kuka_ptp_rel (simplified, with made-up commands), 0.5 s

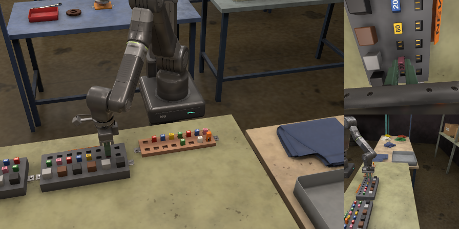R joints 33 42 85 0 54 58, 454 -331 65, -1 0 -100, -100 1 1, 12. Torso joints 510. Base. Camera 1478 -338 971, -78 18 -60, 23 97 0

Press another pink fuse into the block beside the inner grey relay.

PTP_REL {A1 0.07, A2 1.96, A3 0.41, A4 0.00, A5 -2.34, A6 -0.07}
GRIP(0.0)
